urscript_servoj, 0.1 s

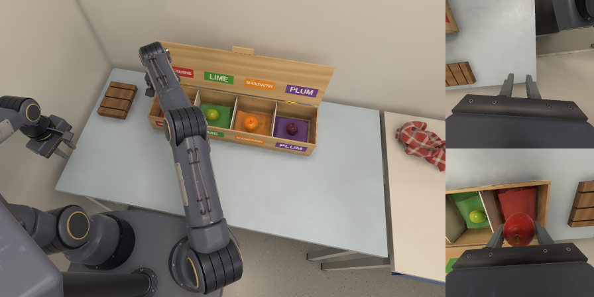R joints -31 75 -2 35 -19 75 35, 619 103 162, 11 0 -99, 0 100 0, 61. L joints 18 -8 5 124 -21 61 74, 291 320 242, 0 -1 -100, -98 20 0, 26. Torso joints 566. Base. Camera 37 -225 1003, 42 8 -90, 19 -98 0
servoj([-0.5435, 1.3108, -0.0343, 0.6140, -0.3320, 1.3155, 0.6159]) # right
rq_move(114) # right
servoj([0.3215, -0.1385, 0.0844, 2.1561, -0.3688, 1.0672, 1.2982]) # left
rq_move(195) # left
set_torso([0.566])
set_base([0.000, 0.000, 0.0000])

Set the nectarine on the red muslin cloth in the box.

servoj([-0.5334, 1.3329, -0.0376, 0.6278, -0.3339, 1.2777, 0.6183]) # right
rq_move(121) # right
servoj([0.3209, -0.1387, 0.0858, 2.1564, -0.3688, 1.0678, 1.2998]) # left
set_base([0.000, 0.000, 0.0003])
